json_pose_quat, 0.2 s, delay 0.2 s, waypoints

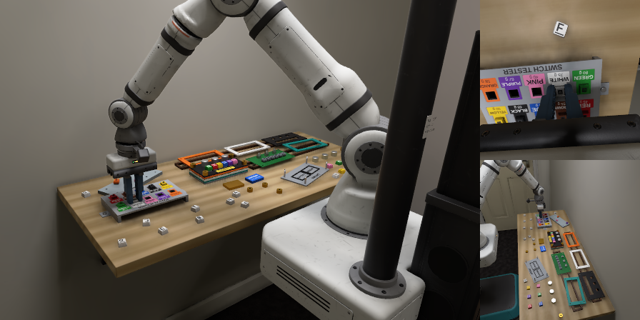R 511 308 34, 0 1 -100, 3 100 1, 14. Camera -328 664 498, 71 -59 -37, -63 -78 3
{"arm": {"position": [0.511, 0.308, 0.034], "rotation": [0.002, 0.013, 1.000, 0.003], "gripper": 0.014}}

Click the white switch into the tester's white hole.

{"arm": {"position": [0.512, 0.309, 0.033], "rotation": [0.004, 0.013, 1.000, -0.001], "gripper": 0.025}}
